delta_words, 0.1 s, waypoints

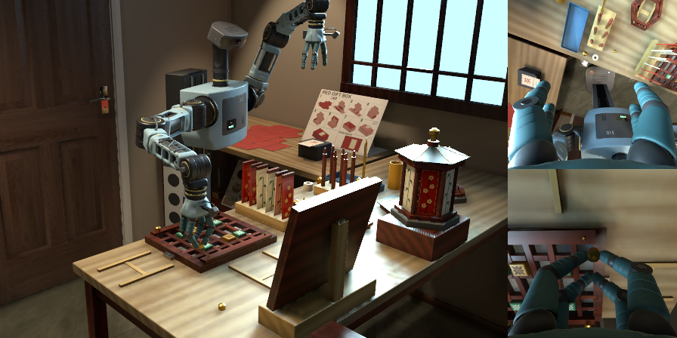R -153 687 1468, 0 100 0, -72 0 -70, 13, tips 19 -12 130, 19 17 131, -19 5 131, -19 -6 130. L 234 262 2146, 0 100 0, -44 0 -90, 112, tips 19 66 131, 19 -66 131, -19 -66 131, -19 66 131. Base. Camera 765, 0 30 95, 100 -2 0

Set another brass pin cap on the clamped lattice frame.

R right 22 down 12 tipaway 0 close 13t500508497i500487495m500488494r500512494 L left 1 tipaway 0 B501500499
